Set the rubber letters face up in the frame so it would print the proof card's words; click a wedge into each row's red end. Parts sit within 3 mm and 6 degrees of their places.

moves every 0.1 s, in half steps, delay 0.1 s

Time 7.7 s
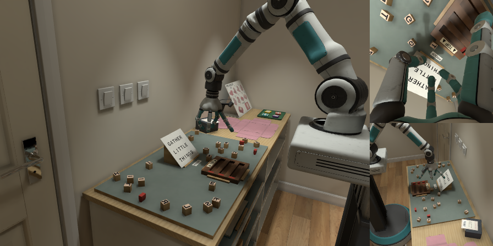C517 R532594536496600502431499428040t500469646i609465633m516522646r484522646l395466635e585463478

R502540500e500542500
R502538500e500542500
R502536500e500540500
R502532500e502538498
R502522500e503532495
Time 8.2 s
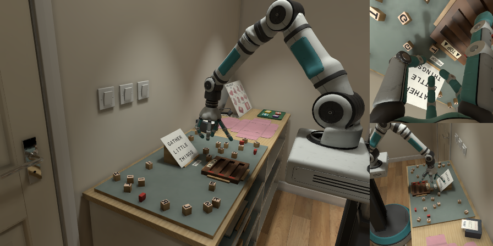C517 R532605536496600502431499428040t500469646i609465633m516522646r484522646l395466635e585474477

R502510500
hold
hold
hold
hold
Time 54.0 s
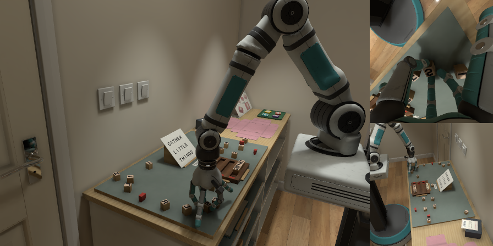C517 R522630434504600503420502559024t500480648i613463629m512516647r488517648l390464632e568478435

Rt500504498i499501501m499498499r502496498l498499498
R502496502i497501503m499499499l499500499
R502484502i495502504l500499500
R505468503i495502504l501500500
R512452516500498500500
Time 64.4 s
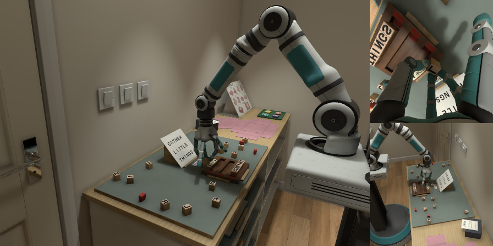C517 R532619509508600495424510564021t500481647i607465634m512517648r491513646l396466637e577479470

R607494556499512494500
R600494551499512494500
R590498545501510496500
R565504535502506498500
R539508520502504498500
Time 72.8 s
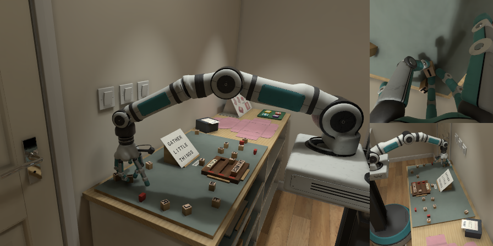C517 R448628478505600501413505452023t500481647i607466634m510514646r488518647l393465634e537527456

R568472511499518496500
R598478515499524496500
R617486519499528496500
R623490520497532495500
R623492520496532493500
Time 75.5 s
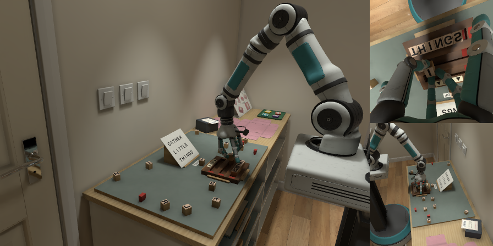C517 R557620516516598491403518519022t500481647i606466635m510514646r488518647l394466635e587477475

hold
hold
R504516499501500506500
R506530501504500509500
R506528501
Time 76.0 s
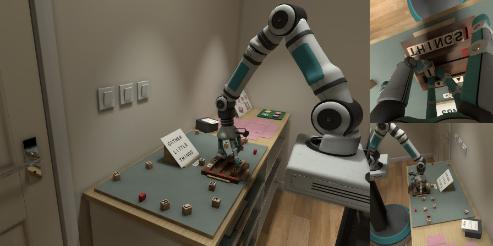C517 R557622516514599492403515519022t500481647i606466635m510514646r488518647l394466635e587477476

R504516501
R500508502501498504500
R500504500504498507500
R504504499507500511500
R506506499507500513500
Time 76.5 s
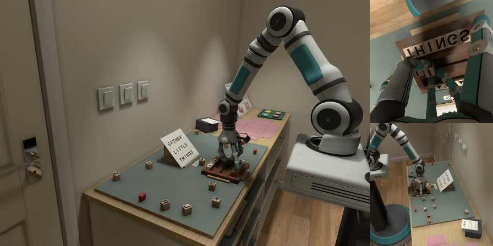C517 R557626517510599494402511518022t500481647i606466635m510514646r488518647l394466635e586478478

R505508497507500513500
R506510499507500511500
R507506503
R507502505
hold
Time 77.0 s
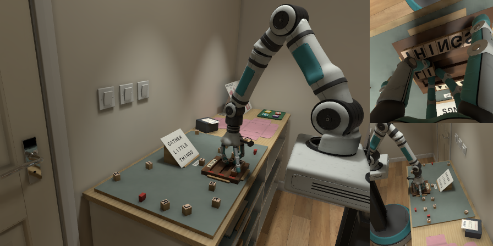C517 R558628517501600500402501519022t500481647i606466635m510514646r488518647l394466635e589477478

hold
R502498500
hold
Rt500501500
R502500500r501499500
Rt500500499r500501500
Rt500499500m501501500r499501500
R502496500
R502492500t500499500m501502500r499501500
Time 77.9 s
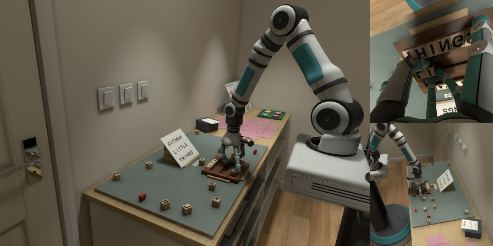C517 R558628518501600500402501519024t500480647i606466635m510514646r488519648l394466635e589477478

R502488500t500497500m502503500r498502500
R500480498t500494499i502499498m504506500r496505499l498499498
R496470499500494500500t500492500i504498496m505508501l496499496
R477462499502478500500i505498495l495498496
R456454497502462500500i505499496l495499496
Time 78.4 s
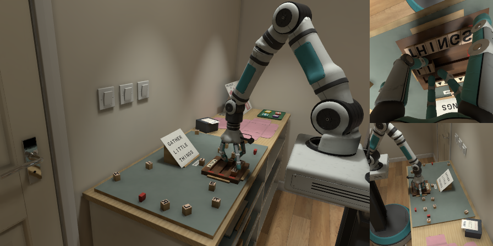C517 R558624517501600500401501517036t500474646i607465634m514520646r484523647l392465634e590475475

R433444494503442497500r499500500
R415438494503426495500l499500499
R405434495503416495500m501500500
R403434495503414495500
R402438493503414493500i500499500
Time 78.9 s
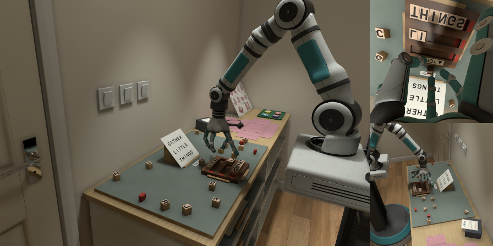C517 R538609516503600504408504460042t500471647i613464629m517523647r483524647l388464630e588472467

R402448493502412491500
R400460494502412491500
R398472494500412492500
R400486494500412490500
R403498495499412488500
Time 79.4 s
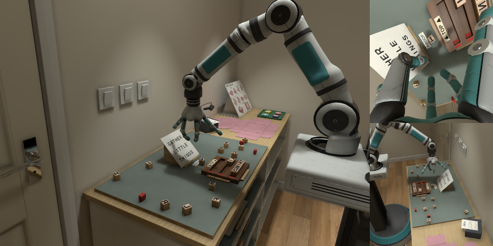C517 R510597515506599509468511406042t500471647i613463629m517523647r483524647l388464629e578476464

R401510496499412488500
R401520496499412488500
R402526493499412486500
R402532493497414486500
R409546496497418486500
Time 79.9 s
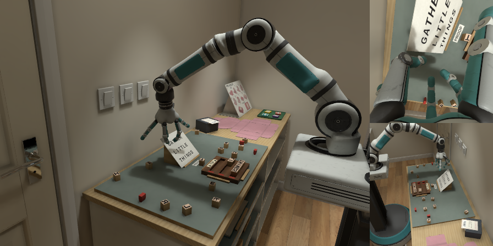C517 R483600513510598515550508414042t500471647i613463629m517523647r483524647l388464629e559492465

R421562497497428488500
R444580498498450492500
R469590499499472496500
R490574500500486500500
R500546502
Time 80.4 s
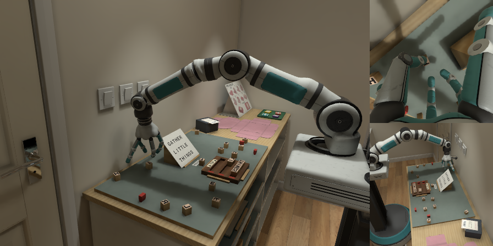C517 R464619512511598518589498454042t500471647i613463629m517523647r483524647l388464629e544516467

R502520502
hold
hold
hold
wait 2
R505496503
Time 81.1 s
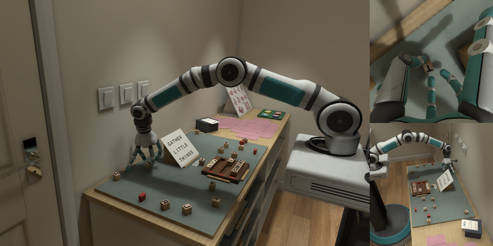C517 R463625512510598519590499456042t500471647i613463629m517523647r483524647l388464629e543519467

hold
R504498501
hold
hold
R504510499t500502500m498498500r501499500
R504522499500500498500t500506500m496495500r503496500
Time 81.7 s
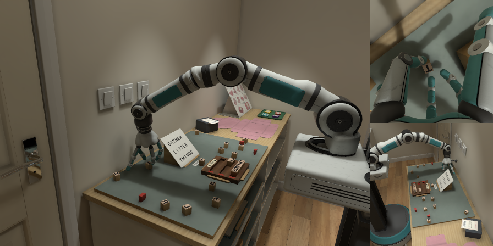C517 R463625512510598519590499455042t500471647i613463629m517523647r483524647l388464629e543519467

R502522500t500509500m494493500r505493500
R500512502t500511500m493491500r506491500
R504504501t500506500m496495500r506491500
Rt500502499m498497499r501499499
Rt500503498i499501501m499499498r501498498l502500502
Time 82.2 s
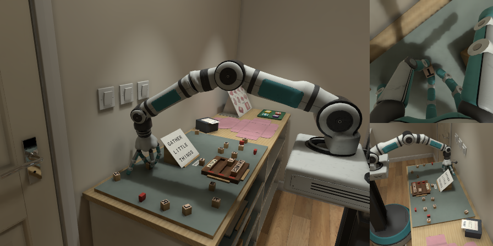C517 R463630512511598519590498455024t500480648i613463629m511515648r487517647l388464629e542522468

R502498500i498501502r501499498l504501503
R502484500i498501502l504501504
R502464502i497501502l503501503
R504434501500502502500t500502499i498501502r501497498l503501503
R511410502500508502500i498501502l501500500
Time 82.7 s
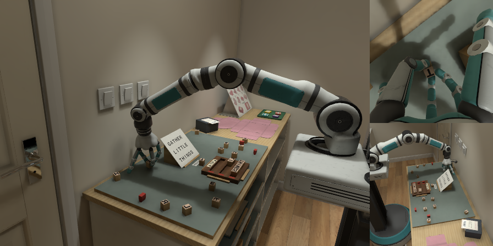C517 R464627512511598519590498455022t500481647i610464632m510514646r488518647l391465633e542520467

R525396501499520504500i497501503
R539398501497532505500i499500500
R558416501497550507500
R576440501496566509500
R589454503496578511500
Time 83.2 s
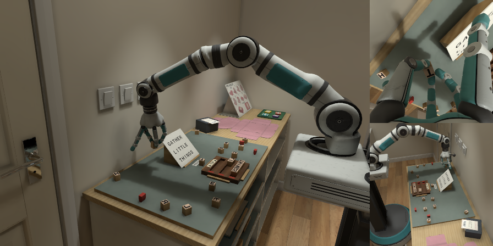C517 R471602512510598515576502435022t500481647i606465636m510514646r487518647l396466637e552501466

R591462502494582510500
R592468500493582506500
R593476502495584503500
R593484502494584501500
R593494502494584501500
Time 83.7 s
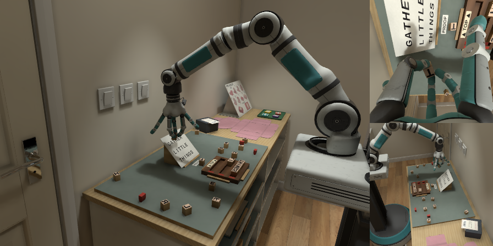C517 R496593512509600503509502400022t500481647i604466637m510514646r487518647l396466637e569483466

R593506502494582499500
R593516502493582495500
R593528502492584494500
R593538502492584492500
R593548502493582489500
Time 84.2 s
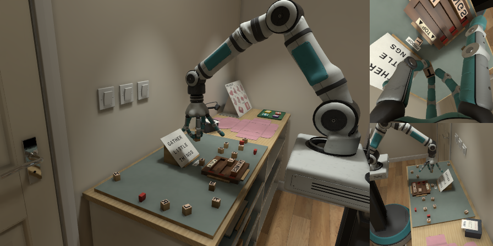C517 R520596512507599490435497424022t500481647i604466637m510514646r487518647l396466637e582475467

R592556500493580487500
R590558500493580487500
R588556501493578485500
R576550501493566485500
R562544501495552487500
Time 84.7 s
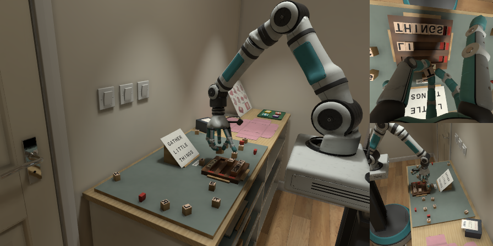C517 R545611512506597478401504490022t500481647i604466637m510514646r487518647l396466637e587476474

R541534499498534490500
R522524499499520494500
R510512498
R504502499
hold
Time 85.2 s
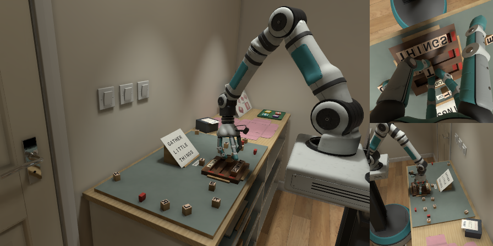C517 R554619512506596473403512520022t500481647i604466637m510514646r487518647l396466637e588478480

hold
hold
hold
R500498498
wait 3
R502516500502500500500
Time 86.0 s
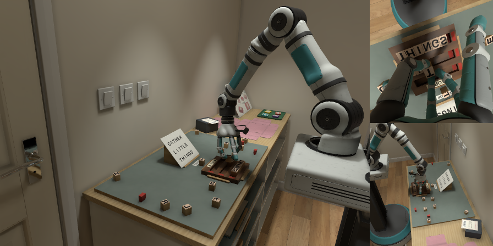C517 R554619512506596473403512519022t500481647i604466637m510514646r487518647l396466637e588478479

R504532501503498497500
R504530499
R502516500
R500508500501500504500
R500504502504500507500
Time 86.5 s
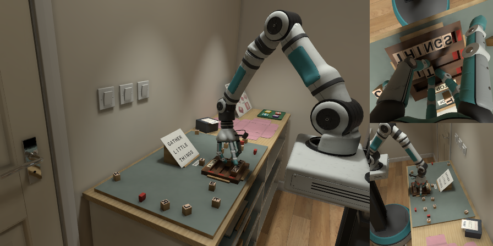C517 R555625512508596474403513519022t500481647i604466637m510514646r487518647l396466637e586481482

R502504500506500509500
R505506497507500513500r500497499
R506508499507500513500
R508508500507500511500
R506506501
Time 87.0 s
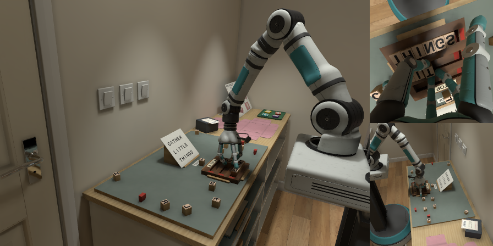C517 R555627512499598479402503519022t500481647i604466637m510514646r487518647l396466637e588480482

R504502501
hold
hold
R502500500i504499497r500498500l496499497
Rt500501500i501500499r500499500l499500499
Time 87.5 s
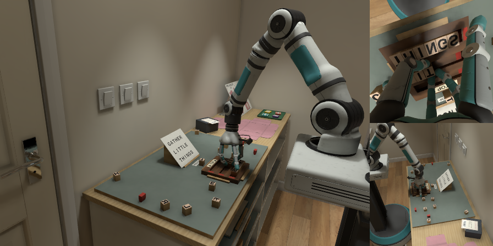C517 R555628513496598481402500519022t500481647i604466637m510514646r488518646l396466637e588480482

Rt500499500i499500500r499500500l501500500
R502498500i499500501m501501500r499501500l501500501
R502492500t500499500
R502486500t500499500m501502500r499502500
R502480502t500497500i499500501m502503500r498503500l501500501
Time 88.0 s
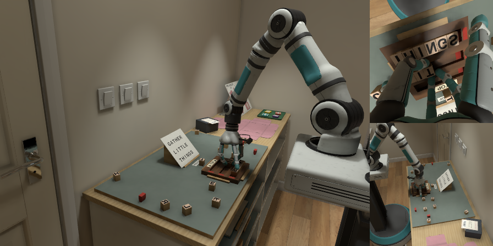C517 R555627513496598481402500519025t500479647i605466636m510514645r487519646l395466636e589479481

R502478508500502500500t500493499i502499498m505507500r496505500l498499498
R499480531504508499500t500493499i505499496m506507501r496505500l495499496
R497484558507514496500i505499496m505506501l495499496
R495492587509522494500t500498500r499501500l496499497
R495498606511526493500i504499496l496499496
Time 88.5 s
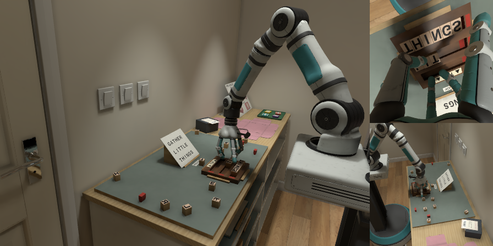C517 R555623522497599484404501527041t500471646i608465633m516522646r483524646l392465634e590478481

R494502612513526495500i504499496l496499496
R494502612515526495500
R493504604513526495500i502499498
R494506592514524497500
R496508564510516498500
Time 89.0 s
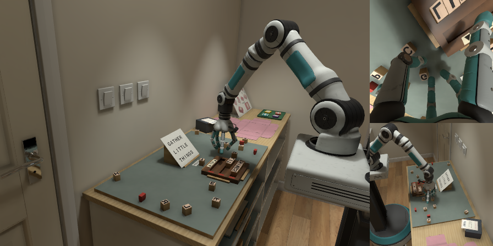C517 R552624552499600496413502550042t500471646i609465633m517523646r483524646l388464630e589487492

R498510535506508499500i504499496
R501506514504504501500
hold
hold
R500498498
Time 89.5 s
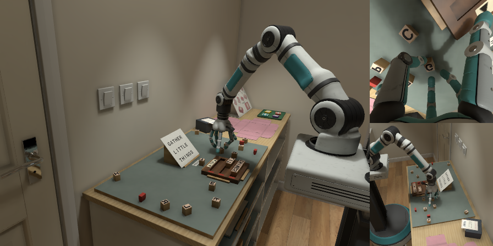C517 R552626560500600500417500555042t500471646i609465633m517523646r483524646l388464629e588492496

hold
hold
R502510498500498500500t500503500m498498500r501498500
R502522498t500507500m496495500r503495500
R502522500t500510500m494492500r505493500
R502514500t500511500m493491500r506491500
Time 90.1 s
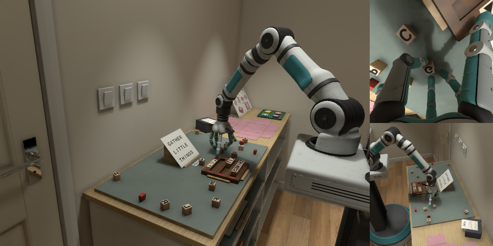C517 R552629559500600500416500555034t500476647i609465633m515520647r485521646l388464629e587493497

R502506498t500505500m497496500r506492500
Rt500500499m497496500r500501500
Rt500503498i503499497m499499499r501498498l501500501
R502498498i502499498l503501503
R502486498t500504499i501500499r501496498l504501504
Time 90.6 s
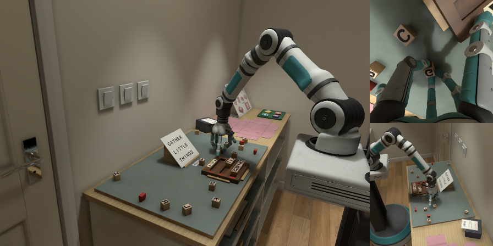C517 R552630559500600500416500555022t500481647i609465633m509513646r488518647l388464630e587494498

R501472494500498498500l505501504
R498464472499490496500i501500499l503501502
R496464444497480495500
R491466414494472491500i502499498l501501501
R489470396492466490500
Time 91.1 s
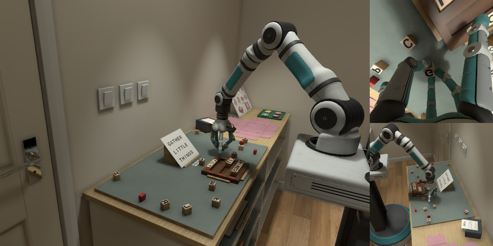C517 R551623551503600498411503545022t500482647i606466635m509513646r487518647l393465634e587489492

R489478396492466492500
R492486410492470492500
R496494437492480494500
R498502466495488497500
R501504485
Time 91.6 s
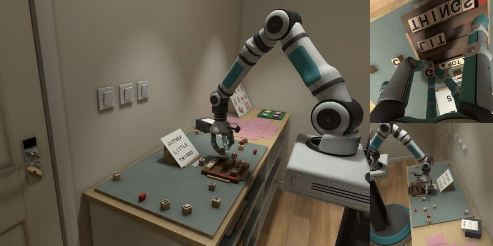C517 R549619528512599494403513521022t500482647i606466635m509513646r487518647l394466635e585481480

R501500496
hold
R502498500
R502502500
R504516499498496498500
R506528501497492497500
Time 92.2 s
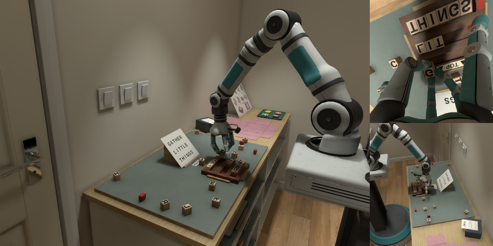C517 R549620527512599494403513519022t500482647i606466635m509513646r487518647l394466635e584481480

R504526501
R502516502
R500508502503500503500
R500504500504500507500
R502504498505500511500
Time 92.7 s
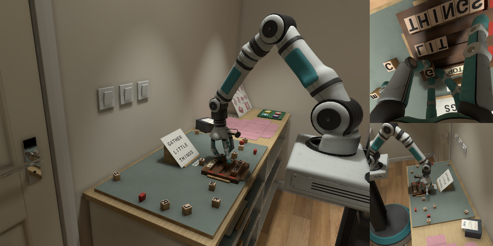C517 R549626528512599494402513516022t500482647i606466635m509513646r487518647l394466635e582484483

R506506499507500513500
R508508498507500513500t500502499r503496498l501500500
R508508498506500509500
R506506501503500505500
R504502501
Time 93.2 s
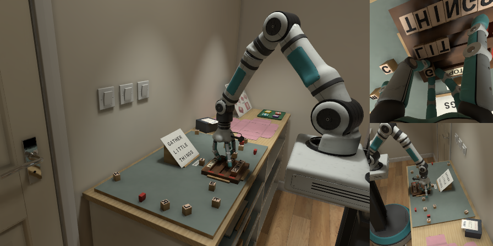C517 R550628527503600499401503516022t500482647i606466635m509513646r487518647l395466635e585482482

hold
hold
R502500500t500501500i501499499r501498499
Rt500499500i501500500r500499500
Rr500501500
R502496500m501501500r499501500
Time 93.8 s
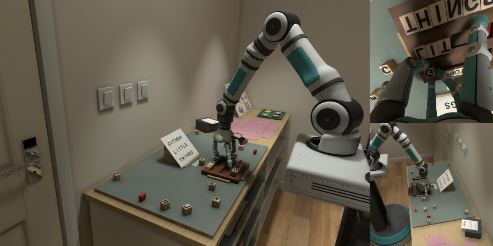C517 R550628528502600499401502516023t500481647i606466636m510513646r488518647l395466635e585482483

R502492500t500499500i499500501m501502500r499501500
R502486500t500498500i500499500r499501500
R498480498t500495500m503505500r497504500
R489476496t500492500i504499497m506508501r495506500l496499497
R459480489500496502500t500493500i505499496r496504500l495498496
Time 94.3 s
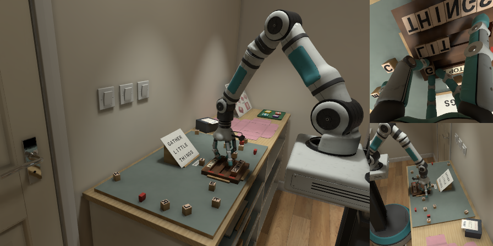C517 R550626528502600499401502516028t500478647i606465635m511516646r486521647l395466635e586481481

R426486482500494502500m504505501l495498496
R403496477500492502500i504499496r500499500l496499497
R400504475500492502500i503499497l497499498
R424510480500494502500
R456512487l499500499
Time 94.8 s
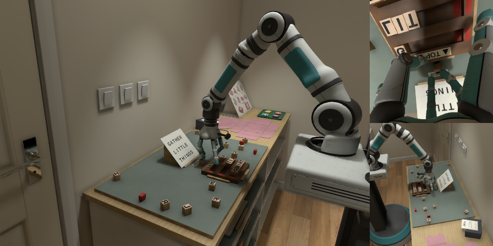C517 R530624523501600500401501511042t500471647i611464631m516523647r483524647l388464630e577483478

R483508496
hold
Rl497499497
R504498499
hold
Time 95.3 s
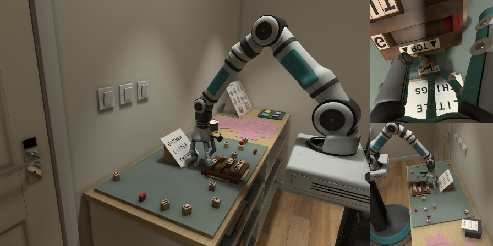C517 R524626521501600500400501510042t500471647i612464629m516523647r483523647l390465632e574486478

R502498500
R502504500t500505500m498496500r503496500l499499499
R502518500500498500500t500508500m496493500r505494500
R502524500t500510500m494491500r506491500
R502518502m496495499r504495499
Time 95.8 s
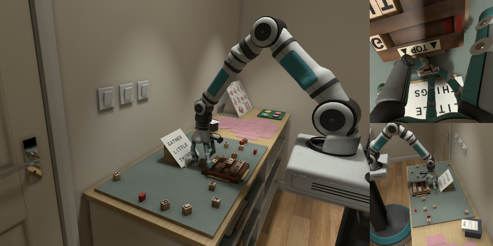C517 R524628521501600500400501509031t500477647i612464629m514519647r486519647l388463630e573487478

R502508502t500506499m496495499r504494499
Rt500503499m498498499r502497499
Ri497501503l502501502
Ri496501504m499499499l503501502
Rl503501503
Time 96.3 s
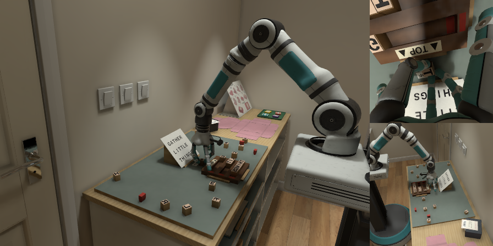C517 R524630522501600500400501509020t500482647i612464630m510514646r489515647l388464630e572488479

Ri498500501l503501502
R502492498l504501503
R502478498
R501464487500508502500
R501458467500520502500
